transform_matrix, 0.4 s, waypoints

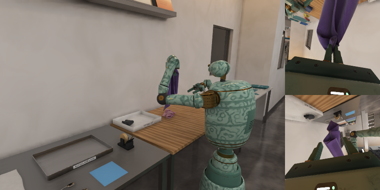R 413 -149 353, 32 89 -33, -94 34 -1, 66. L 468 92 584, 55 -76 -34, 81 59 0, 7. Base. Camera -448 1374 706, 69 -69 -22, -71 -71 -1
right matrix: -0.105 -0.940 0.324 0.413 -0.308 0.341 0.888 -0.149 -0.945 -0.007 -0.326 0.353; gripper: 0.066
left matrix: -0.201 0.807 0.555 0.468 0.276 0.590 -0.759 0.092 -0.940 0.001 -0.341 0.584; gripper: 0.007
base: 0.000 0.000 0.000

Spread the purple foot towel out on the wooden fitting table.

right matrix: -0.061 -0.896 0.441 0.416 -0.169 0.444 0.880 -0.136 -0.984 -0.021 -0.178 0.320; gripper: 0.063
left matrix: -0.216 0.749 0.626 0.489 0.248 0.662 -0.707 0.074 -0.944 0.003 -0.329 0.617; gripper: 0.005
